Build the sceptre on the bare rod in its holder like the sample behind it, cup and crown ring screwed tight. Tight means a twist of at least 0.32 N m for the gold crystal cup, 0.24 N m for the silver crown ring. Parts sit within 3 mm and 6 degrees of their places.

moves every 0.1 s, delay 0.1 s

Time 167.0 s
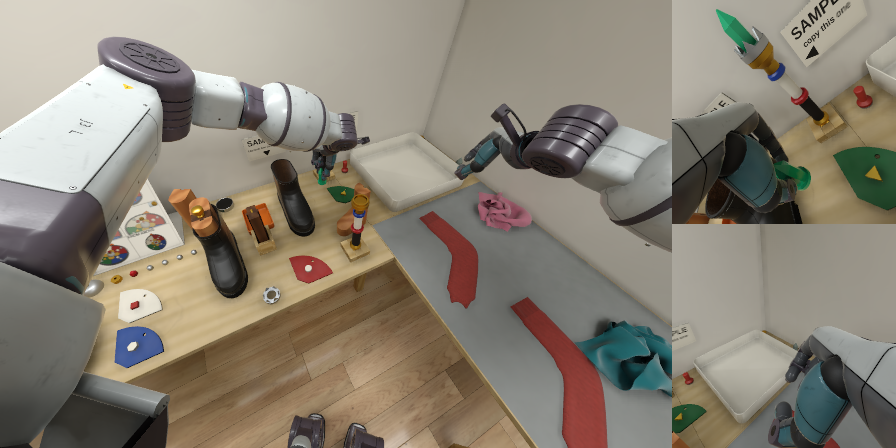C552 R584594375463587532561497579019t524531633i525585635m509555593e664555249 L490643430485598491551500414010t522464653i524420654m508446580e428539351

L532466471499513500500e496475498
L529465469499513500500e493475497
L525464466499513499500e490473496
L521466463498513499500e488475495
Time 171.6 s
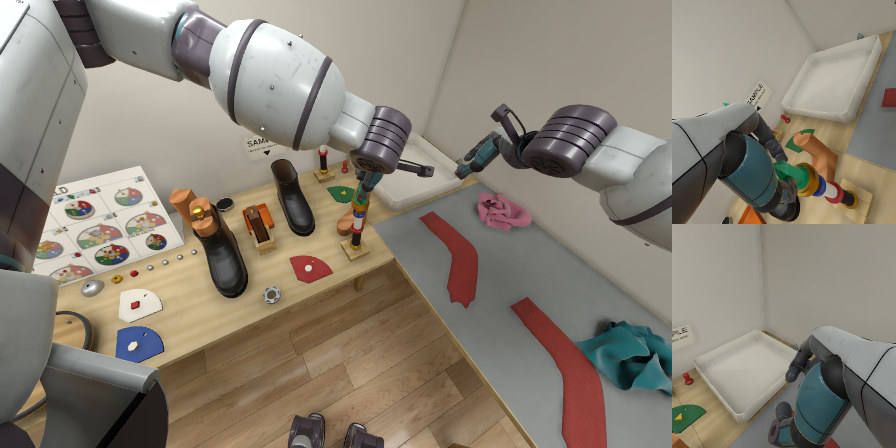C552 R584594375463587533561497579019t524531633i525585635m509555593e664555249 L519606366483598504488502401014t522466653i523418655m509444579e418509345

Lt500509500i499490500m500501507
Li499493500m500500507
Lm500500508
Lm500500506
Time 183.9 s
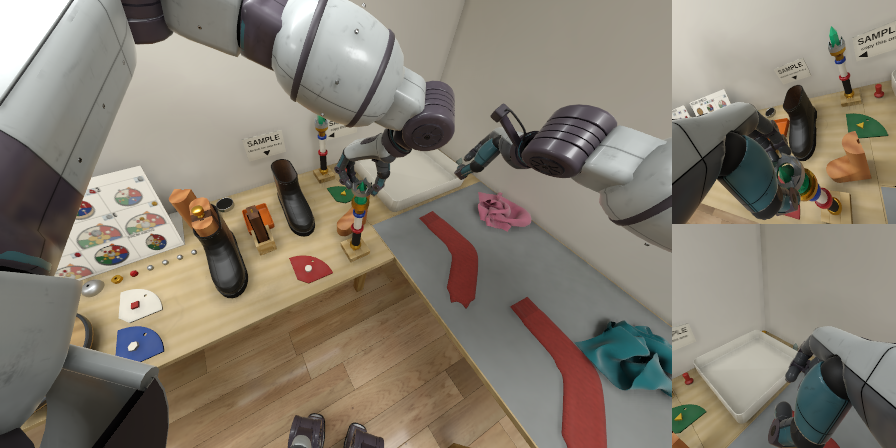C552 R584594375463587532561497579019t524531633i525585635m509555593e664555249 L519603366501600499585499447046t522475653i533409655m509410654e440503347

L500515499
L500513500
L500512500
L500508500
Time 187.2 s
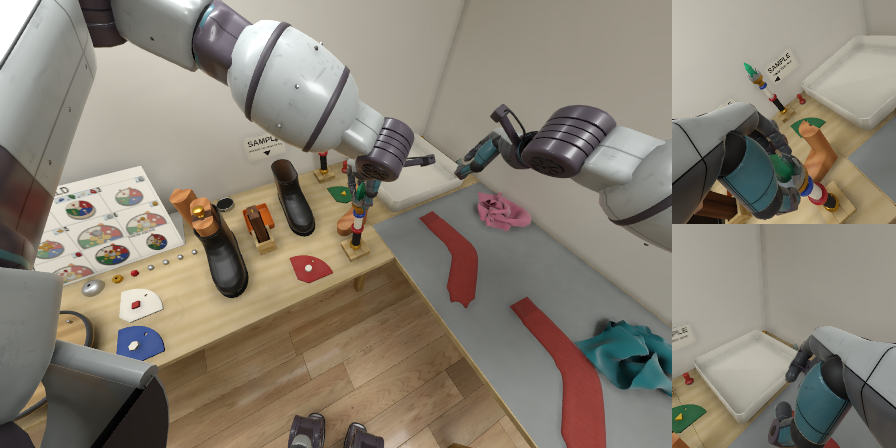C552 R584594376463587533561497579019t524531633i525585635m509555593e664555250 L519613367498600499517499401045t522475653i534409655m508410654e427503346

L499501500500557499500
L499501499500554499500e456496483
L499501499499550499500
L500501500499539499500e485483488
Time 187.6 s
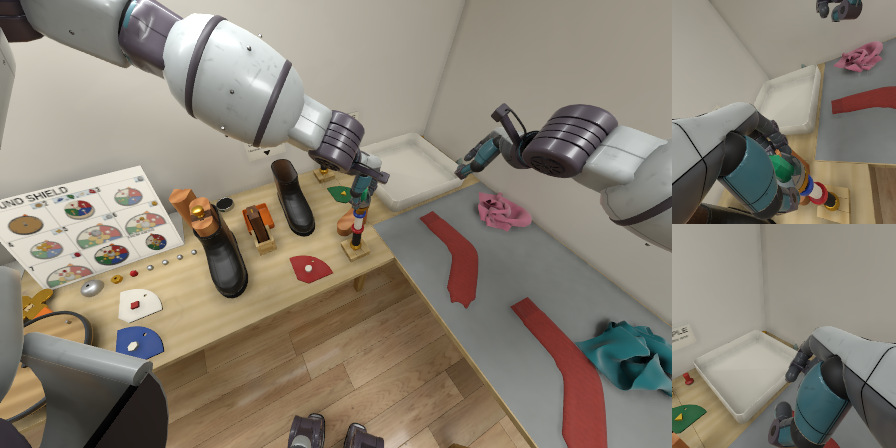C552 R584594375463587533561497579019t524531633i525585635m509555593e665555249 L520612366497600500443499418045t522475653i534409655m508410654e407500339

L500501500499525498500
L500501500499515499500
L500501500499511499500
L499501501499511500500
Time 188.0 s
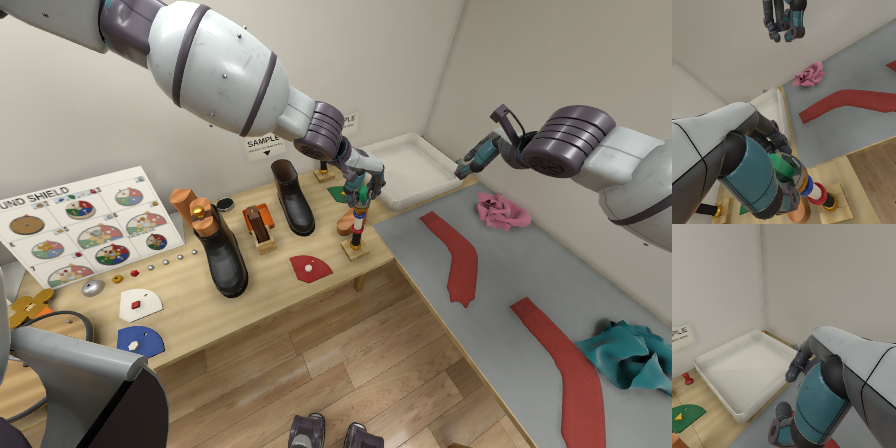C552 R584595376463587532561497579019t524531633i525585635m509555593e664555249 L520613366499600500418499442045t522475653i534409655m508410654e404495336

L499501500499511500500
L500501500500511500500
L500501500500511500500
L500501501499511500500e526473496
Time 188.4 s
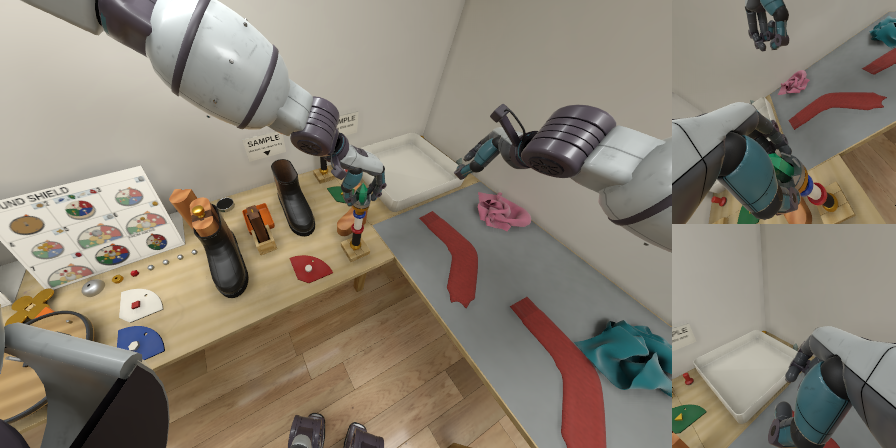C552 R584594376463587533561497579019t524531633i525585635m509555593e664555249 L520613366499600501410500455045t522475653i534409655m508410654e408489335

L500501501499511501500e519483498
L500501501500511501500
L500501501500512500500
L500501500500513500500
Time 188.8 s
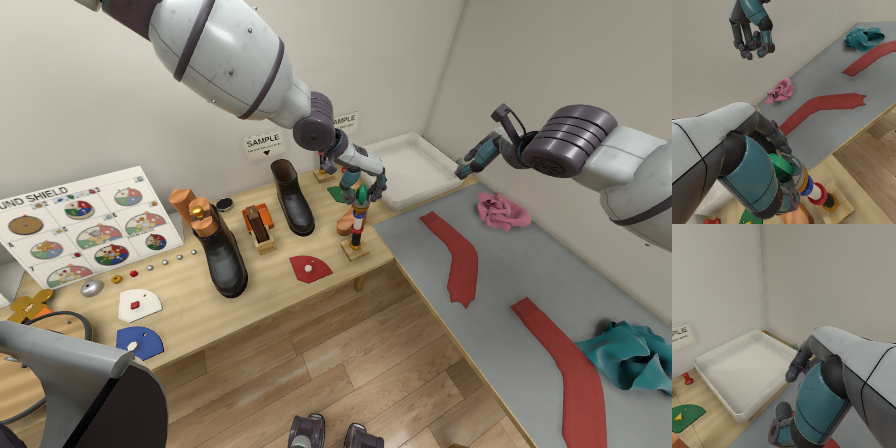C552 R583594375463587533561497579019t524531633i525585635m509555593e664555249 L519612366499600501405499470045t522475653i534409655m508410654e414482334

L498502500499514500500
L499501500500515500500
L500502500499515500500t499484497i499508499m501508498
L501502500499515500500e486534504
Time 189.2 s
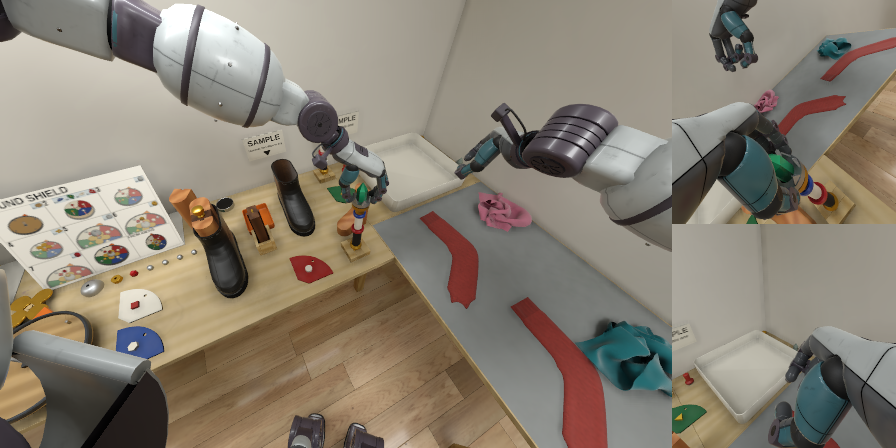C552 R584594375463587533561497579019t524531633i525585635m509555593e665554249 L520612366499600501400499490045t522475653i534409655m508410654e402500336

L501502500499515500500
L500502500500519500500
L499503499500528501500
L499502500499535501500e509537511
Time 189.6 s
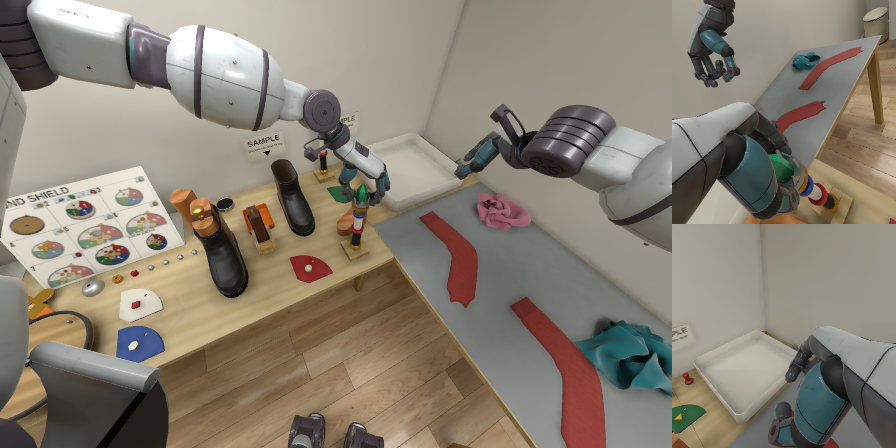C551 R584594376463587532561497579019t524531633i525585635m509555593e664555250 L520612366500600501401499516045t521475653i534409655m509410654e397513339

L500503500499542501500
L501503500499550501500
L501503499499556502500
L501503500500557502500e554514519
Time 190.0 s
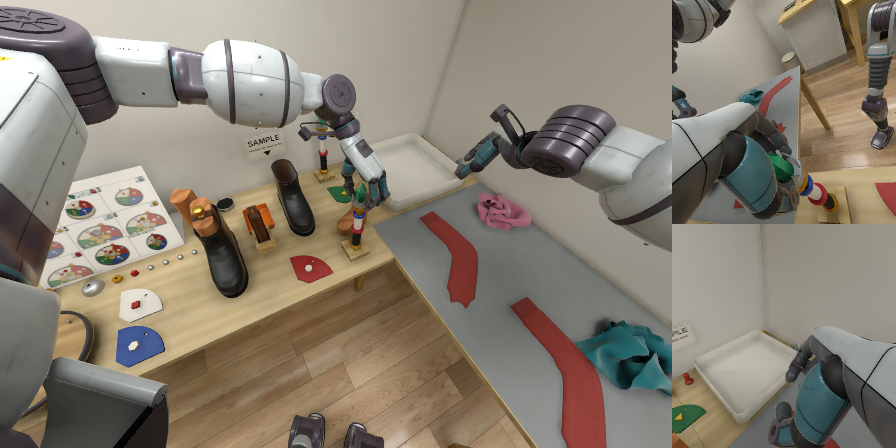C552 R584594376463587533561497579019t524531633i525585635m509555593e664555250 L519612366501600501430500571045t521475653i534409655m509410654e403528344

L500503500500557503500
L500502500500557503500e557499514
L500503500500558503500e556490511
L500502501501558503500t502484497e551485507
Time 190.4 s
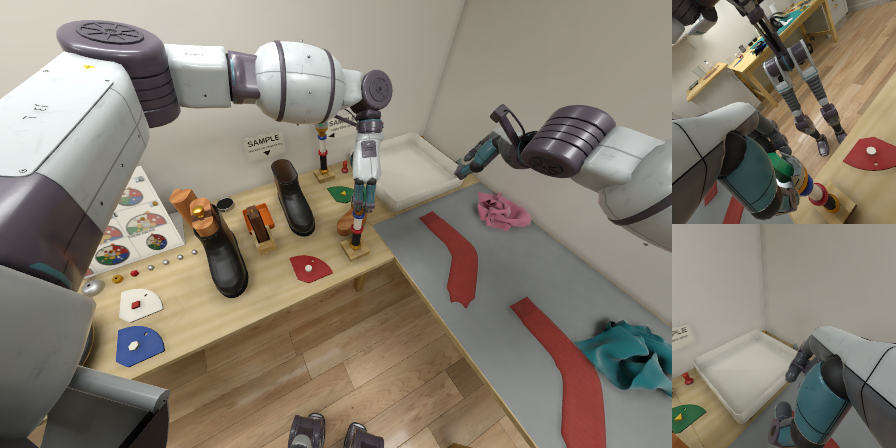C552 R584594376463587532561497579019t524531633i525585635m509555593e664555249 L519612366503600500503500600045t521475653i534409655m509410654e423532350

L500502501501545503500
L500502500501523503500
hold
hold
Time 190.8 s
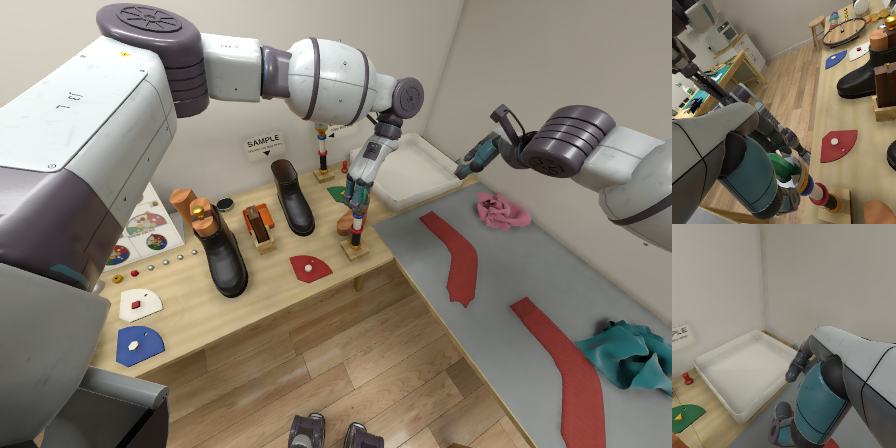C551 R584595376463587532561497579019t524531633i525585635m509555593e664555250 L519613366502600499552499586045t522475653i534409655m509410654e437529352

L499502502501500501500
hold
L500502501
hold
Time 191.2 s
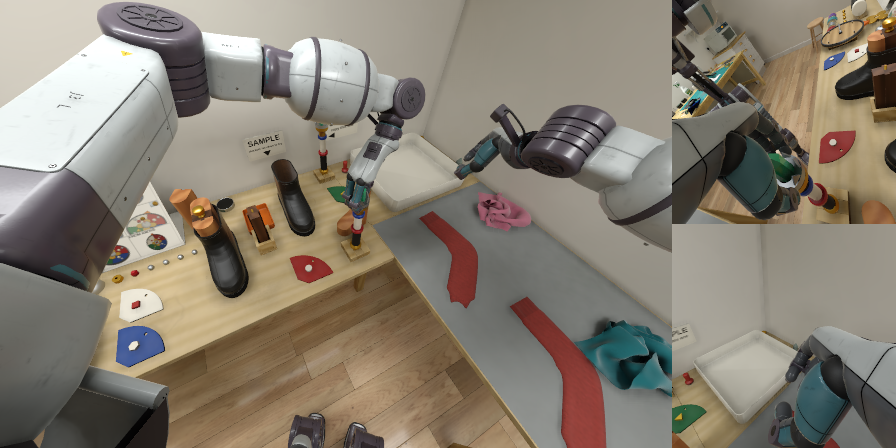C552 R584594376463587533561497579019t524531633i525585635m509555593e664555250 L519613366502600500552499585045t522475653i534409655m509410654e438529352

hold
L500500500500500500500
hold
hold
hold
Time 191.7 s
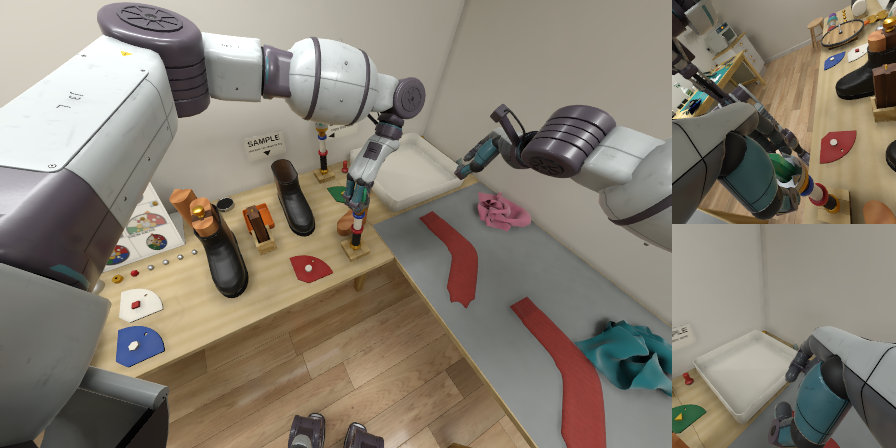C552 R584594376463587533561497579019t524531633i525585635m509555593e664555249 L519613366502600499552500585045t522475653i534409655m509410654e438529352

L500500500500500500500
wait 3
L500501501501499501500t501486498i499506499m500506499
L499503501501498501500t500494499i499503499m500503499
L499503501501497501500t500501500i500499500m500500499
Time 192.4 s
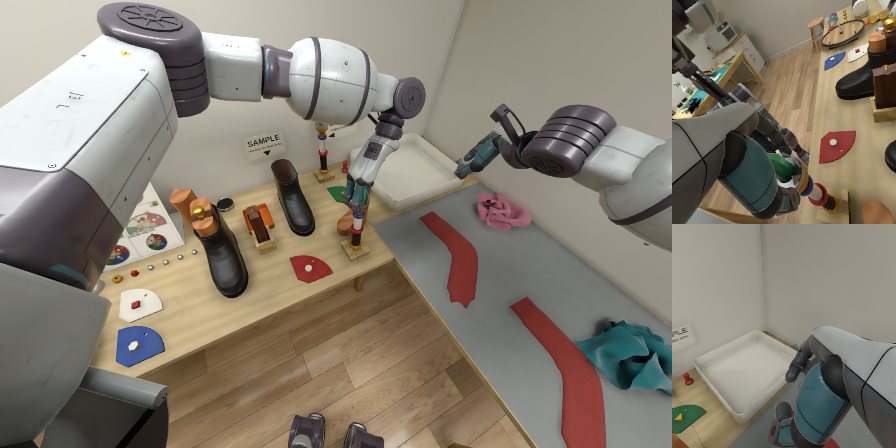C552 R584594376463587533561497579019t524531633i525585635m509555593e664555249 L519613366501600500551499586046t522475653i534409655m509410654e438529352

L499502500500494500500m500499500
L500502500500483500500i500499500
L500502500500470500500t501500500i500499500m500499500e480504498
L500501500500456499500t501502500i500497500m500498500e468503496
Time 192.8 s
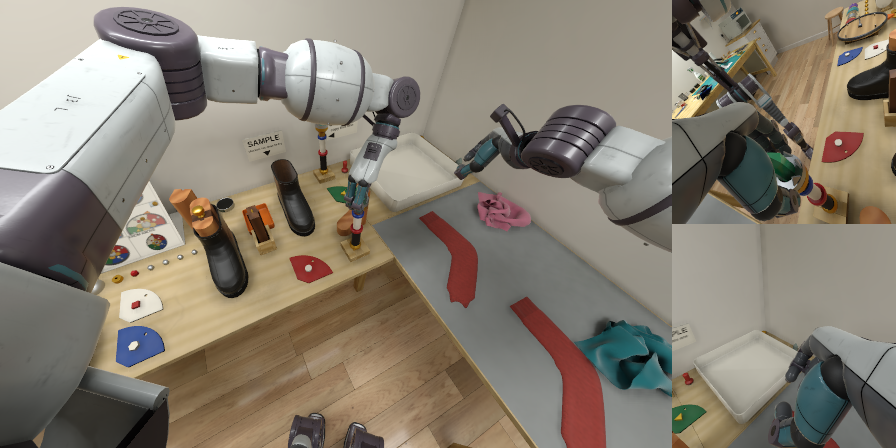C552 R584594376463587533561497579019t524531633i525585635m509555593e664555249 L519613366500600501536499593049t521478653i534407655m509409654e436530352

L500500500500446498500t501504500i500495500m500496500e455501492
L500500500500440498500t500504500
L500499500500439498500i500498500e443497485
L500500500500439498500t500501500e443491482
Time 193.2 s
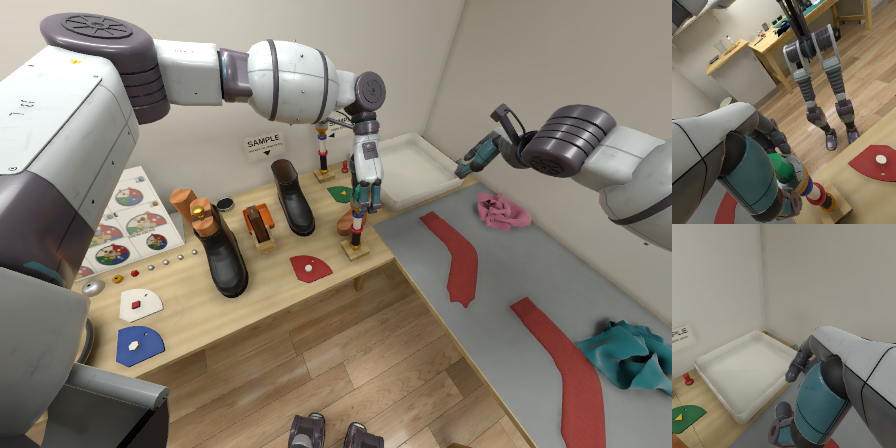C552 R584594376463587533561497579019t524531633i525585635m509555593e664555249 L520614366498600502462498592058t522482653i534403655m509405654e420531349

L500498501500441497500t500499500e447483480
L500498500500448497500m500499500
L500498500501455497500m500499501e470474484
L501499500501461497500m500499501
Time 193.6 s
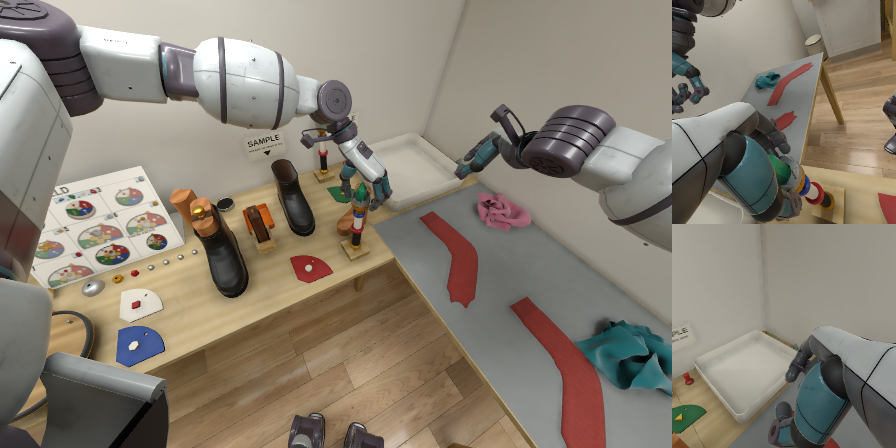C552 R584594376463587533561497579019t524531633i525585635m509555593e664555249 L520614366497600500408498538058t522481653i534403655m509404654e401524342

L501498500501470497500t499500500i500501500e492467490
L501499500501480498500
L500499500501485499500
L500500500500486500500
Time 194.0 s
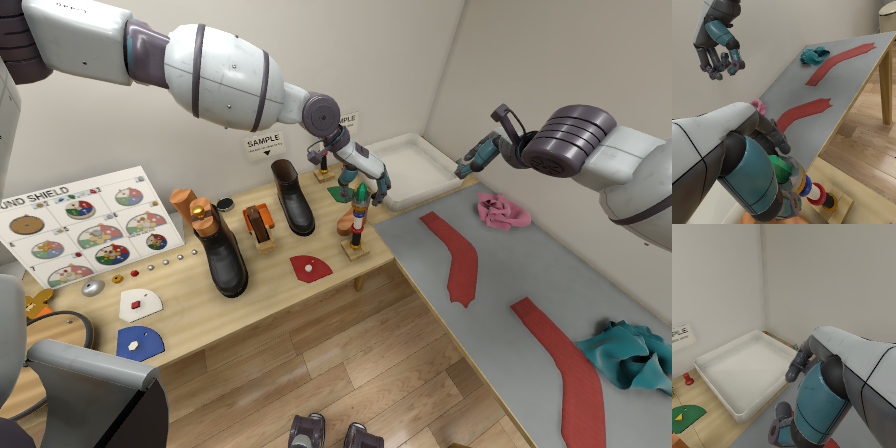C552 R584594376463587533561497579019t524531633i525585635m509555593e664555249 L520614366499600500400499500058t521481653i534403655m509404655e397511338

L500499501500486500500e514465496
L500499500501486500500
L500499500501486499500
L500499500500486500500e531458494
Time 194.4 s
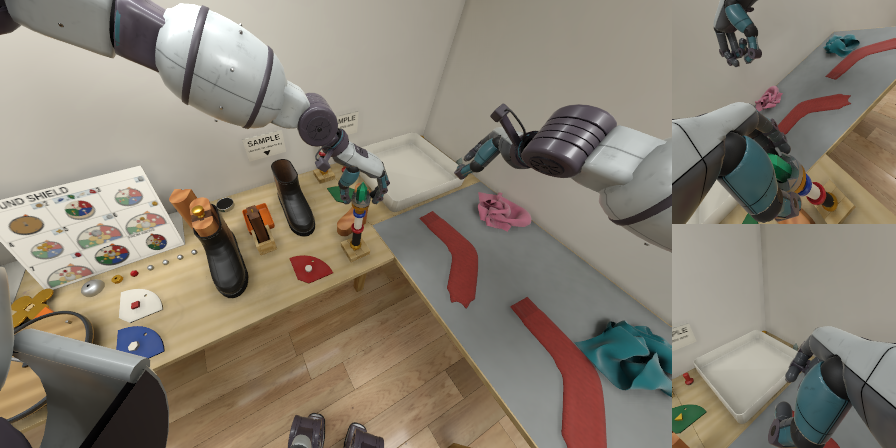C552 R584594376463587532561497579019t524531633i525585635m509555593e664555249 L520613366499600500402499480058t521481653i534403655m509404655e403498336

L499500500500486500500e522471495
L500500499500486500500
L500501499500486500500
L499501500500486500500e475535505
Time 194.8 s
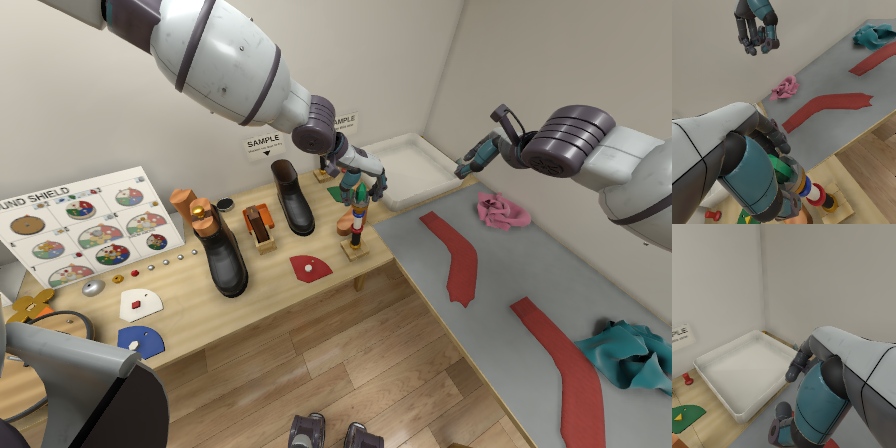C552 R584595376463587533561497579019t524531633i525585635m509555593e664555250 L520614367499600500408499461058t521481653i534403655m509404655e410487335

L499500502501486500500
L500499501500486500500
L501498501500486500500
L501500500501486500500
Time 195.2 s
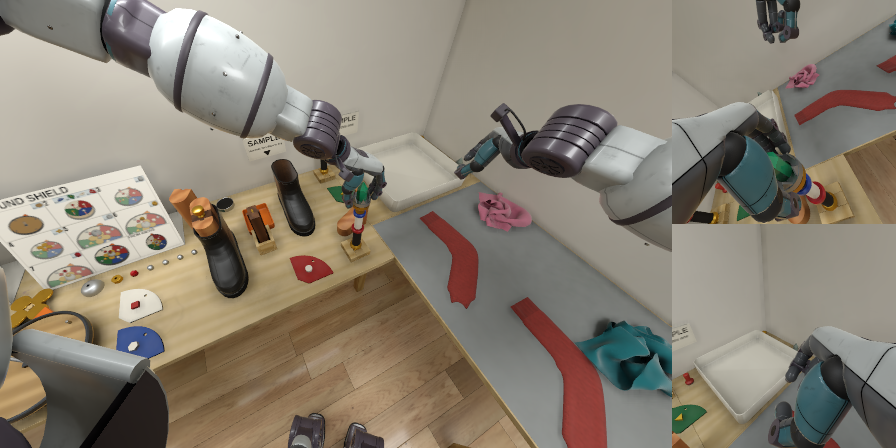C552 R584594376463587533561497579019t524531633i525585635m509555593e665555249 L520613366499600499418499443058t521481653i534403655m509404655e402498336

L501501499501482500500e497516504
L500501500500470499500e504517507
L500500501500458499500
L500502500500450500500e532514517
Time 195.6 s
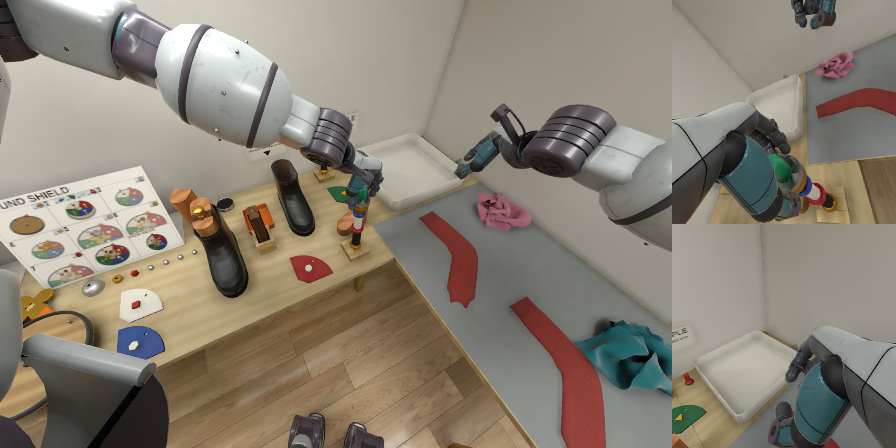C552 R584594376463587533561497579019t524531633i525585635m509555593e664555249 L520613367500600499442499419058t521481653i534403655m509404655e401505338

L501500500501444501500e548505519
L501500500501441501500e558504519
L501500500501440501500e560508518
L500503499500440502500e559512516
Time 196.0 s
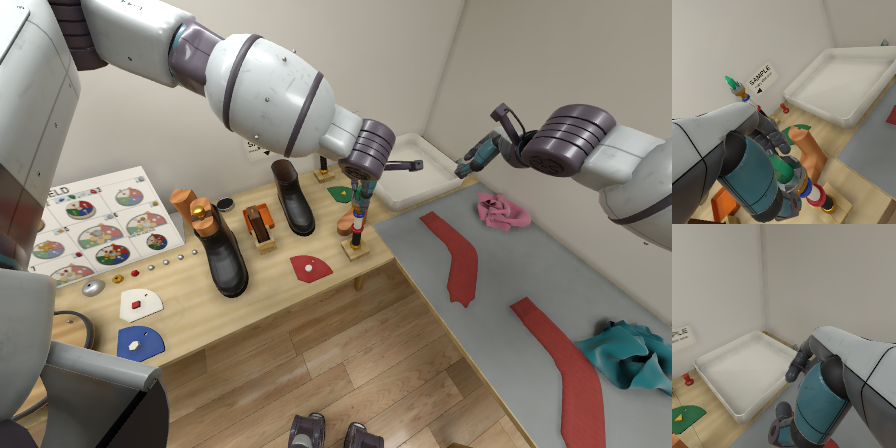C552 R584594376463587533561496579019t524531633i525585635m509555593e664555250 L519613368502600499518499402058t521481653i534403655m509404655e416509345

L500502498500440502500e558507512
L500499499500440502500e550506508
L499502498499441502500e541511506
L500501498499457502500e528506503
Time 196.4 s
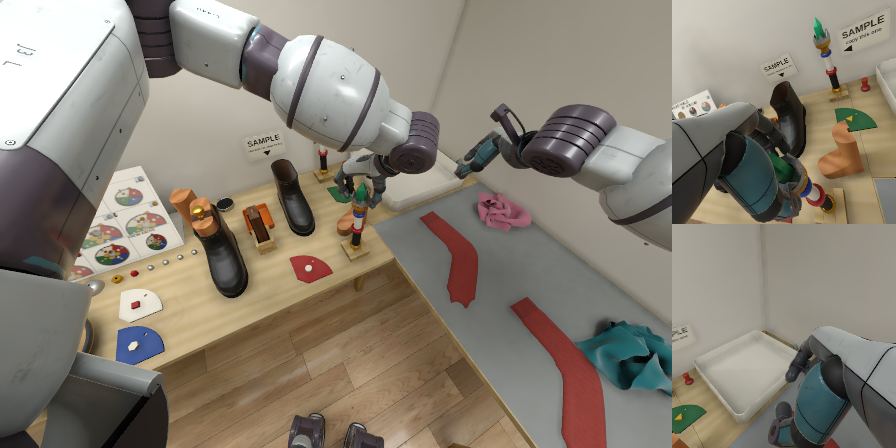C552 R584594376463587532561497579019t524531633i525585635m509555593e664554249 L519614367502600500586498449058t521481653i534403655m509404655e436513349

L501499499499480501500
L500501499
hold
hold
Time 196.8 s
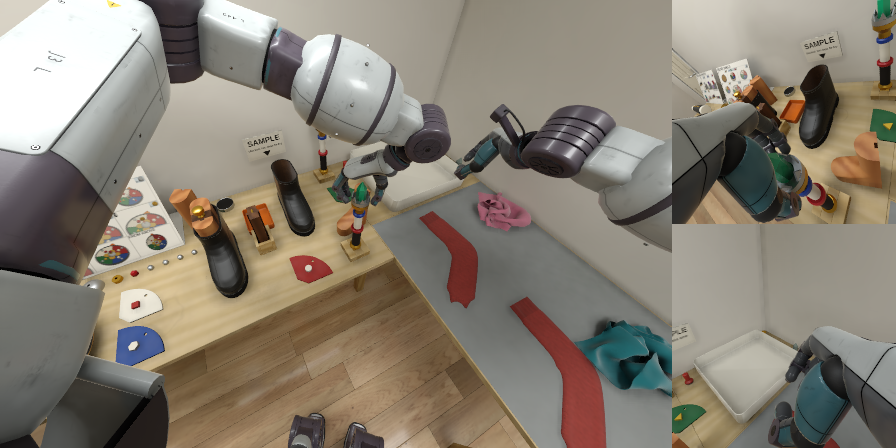C552 R584594376463587532561497579019t524531633i525585635m509555593e664555249 L519614367501600500597499474058t521481653i534403655m509404655e443515350

hold
Lt500497500i500503500m500503500
L500501500t500495500i500505500m500505500
L500501501t500495500i500505500m500505500
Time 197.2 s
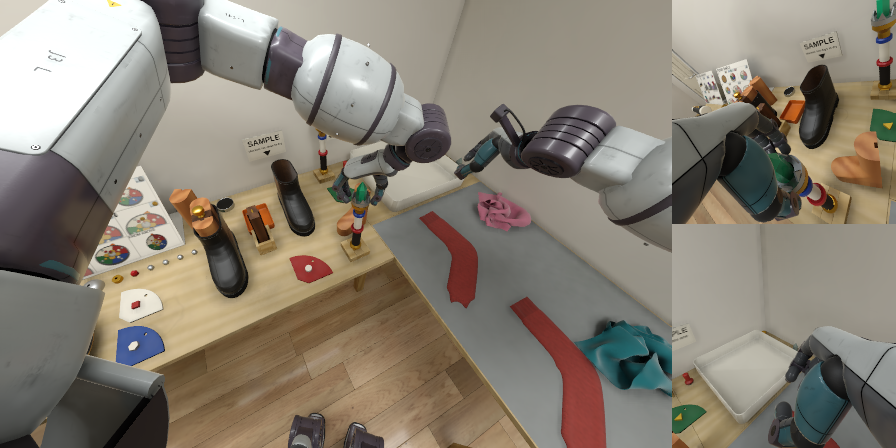C552 R584594376463587532561497579019t524531633i525585635m509555593e664555249 L519614367501600500597499474054t521480653i534405655m509405655e443515350

L500502501t500501500i500506500m500505500
L500501500500501500500t500502500i500506500m500505500
Lt500497500i499501500m500501500
L500500500500501500500t501488499i499501499m500502499
